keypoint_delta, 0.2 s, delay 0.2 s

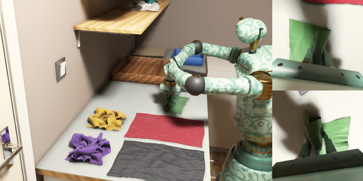R 245 724 1626, -2 100 0, 94 1 -34, 38. L 207 723 1501, 0 100 0, -94 0 33, 24. Base. Camera 740, 1 39 92, 100 -3 0

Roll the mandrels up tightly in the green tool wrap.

R501497500493501502505501498 L500501500504501498496500501 B500500500
